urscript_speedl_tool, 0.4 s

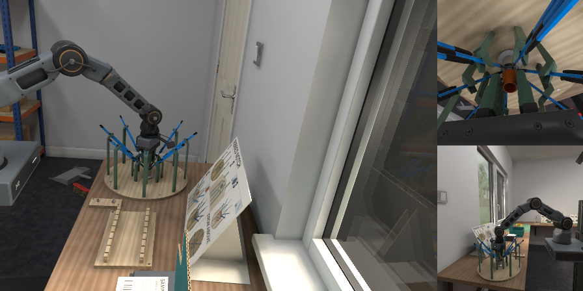R -206 586 1179, 0 100 0, -27 0 -96, 21. Base. Camera 664, 5 38 92, 99 -13 0

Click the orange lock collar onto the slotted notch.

speedl(in_tool([-0.001, -0.001, 0.009, 0.02, 0.02, 0.00]), a=5)
rq_move(158)
set_base([0.000, 0.000, 0.000])
